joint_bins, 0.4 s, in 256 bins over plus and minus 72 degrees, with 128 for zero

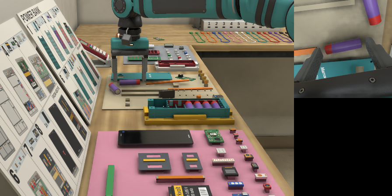R joints 28 38 57 0 85 42, 905 -443 849, 0 0 -100, 94 35 0, 78. Camera 606 818 1208, 18 -93 -31, -98 -19 1

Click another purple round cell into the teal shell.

128 128 128 128 128 128 125
